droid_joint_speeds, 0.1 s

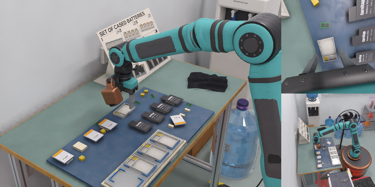R joints 6 15 102 0 63 -97, 761 -80 55, 0 0 -100, -100 -1 0, 63. Camera 34 904 863, 47 -71 -53, -84 -55 0

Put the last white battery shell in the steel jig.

[0.01, 0.05, 0.05, 0.00, -0.10, -0.01, 0.42]
